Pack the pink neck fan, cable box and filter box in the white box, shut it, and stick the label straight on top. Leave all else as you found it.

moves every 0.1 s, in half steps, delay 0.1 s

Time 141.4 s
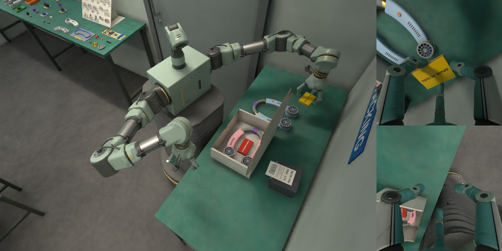C553 R477712364500600500433500574068t500458647i537521647m464521647e410668347 L633722450500600500574500567054t500532645i533484646m467484646e605679513

B497497505
B490487519
B481473537
L490490502i489502498 B474461553
B471457558
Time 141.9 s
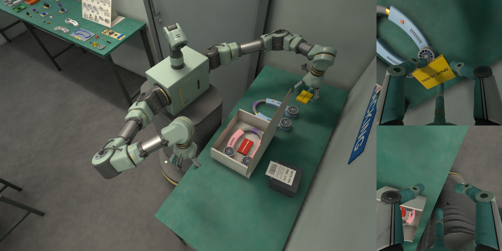C553 R478712364499600500429500570068t500458647i537521647m464521647e410668344 L630723458499600500571500571054t500532645i533484646m467483646e598679519

B473460555
B479469541
B489484522
hold
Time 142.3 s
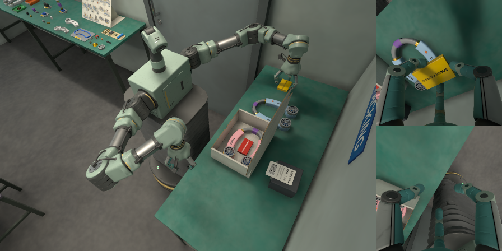C553 R472712363501600500420501559068t500458647i537521647m464521647e412668333 L609721478501600500559499580054t500532645i533483646m467483646e571679534

hold
hold
Li489502498
Lt500497499
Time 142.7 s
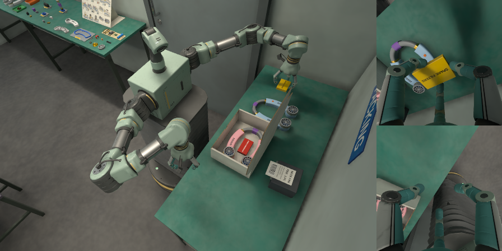C553 R475712363500600500419500558068t500458647i537521647m464521647e412668333 L611723479499600500559500581054t500532645i533483646m467483646e570679535

hold
hold
hold
hold
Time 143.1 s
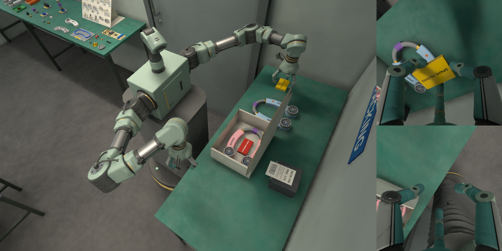C553 R474712363500600500419500559068t500458647i537521647m464521647e412668333 L609722479500600500559500581054t500531645i533483646m467483646e569679535

Lm511501497
hold
L496496499
L486498488m511502498
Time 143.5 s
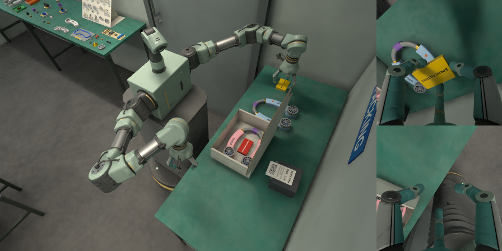C553 R474712363500600500419500559068t500458647i537521647m464521647e412668333 L610722479500600500559500581054t500531645i533483646m467482646e569679535

L473498473
L452500452
L435498432i488502497
L419500416
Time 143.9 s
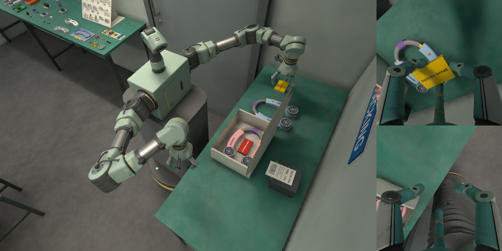C553 R474712363500600500419500559068t500458647i537521647m464521647e412668333 L606722476500600500559500581054t500531645i533483646m467482646e570680534

L412498407
L407500405
L407498403
L409498404
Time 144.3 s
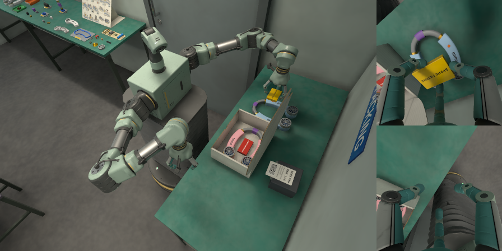C553 R474712363500600500419500559068t500458647i537521647m464521647e412668333 L590722458500600500559499581054t500531645i533482646m467482646e573681523

L411496401
L413498399
L415500396
L418502396
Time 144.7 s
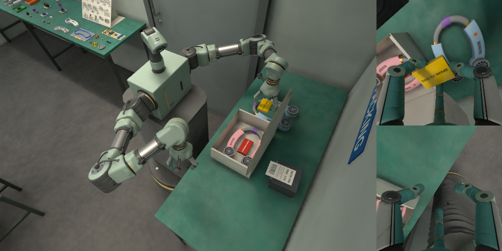C553 R474712363500600500419500559068t500458647i537521647m464521647e412668333 L575723441500600500559499581054t500531645i533482646m467482646e574682506

L422504395
L425504392
L428508391
L432508395i488502497
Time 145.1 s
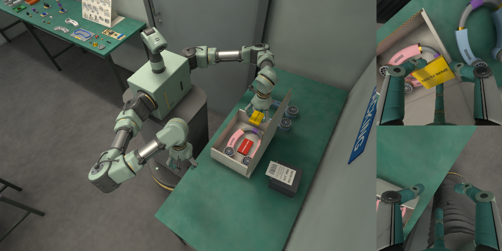C553 R474712363500600500419500559068t500458647i537521647m464521647e412668333 L564723425500600501559499581054t500531645i533482646m467482646e572683492

L440510405
L451508422t500499499
L464506444e475512438
L480502469t500499500e483512459
